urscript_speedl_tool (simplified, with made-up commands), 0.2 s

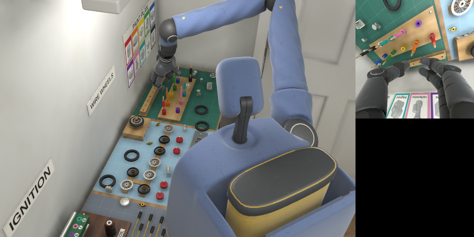R -59 1099 1502, -9 94 33, -69 18 -70, 22, tips 0 -23 177, 15 22 178, -15 21 178. Base. Camera 1249, 1 66 75, 100 -1 0

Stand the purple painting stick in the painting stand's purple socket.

speedl(in_tool([-0.173, -0.145, 0.095, -0.04, -0.01, 0.02]), a=5)
rq_move(217)
set_thumb([0.000, 0.000, 0.000])
set_index([0.000, 0.000, 0.000])
set_middle([0.000, 0.000, 0.000])
set_base([0.000, 0.000, 0.00])
